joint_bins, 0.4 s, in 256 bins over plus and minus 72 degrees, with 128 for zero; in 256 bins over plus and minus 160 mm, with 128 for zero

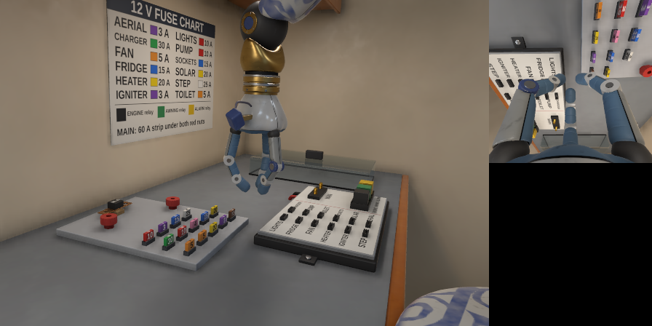R joints 7 21 2 105 -2 54 12, 498 -39 93, 0 -1 -100, 96 -27 0, 20, tips 0 -17 147, 16 9 147, -15 9 147. Torso joints 503. Base. Camera 145 435 254, 61 -76 -21, -77 -63 5

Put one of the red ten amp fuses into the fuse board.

117 141 140 110 120 133 109 35 128 128 128 128 128 128 128 128 128 128 128 128 128
